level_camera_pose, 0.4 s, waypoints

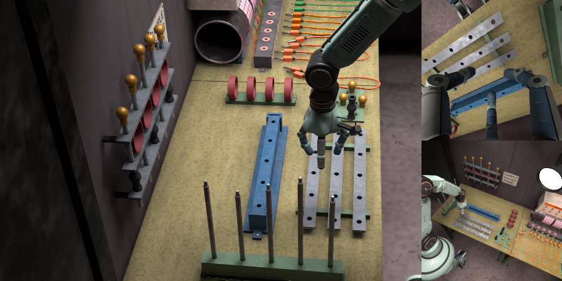R 181 1134 1326, 0 100 -1, -93 0 -36, 56, tips 0 -41 146, 29 17 146, -28 16 146. Base. Camera 1319, -5 63 78, 100 8 0
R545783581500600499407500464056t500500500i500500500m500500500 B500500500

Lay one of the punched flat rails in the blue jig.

R542804606500600499401500511056t500505501i502502501m497501501
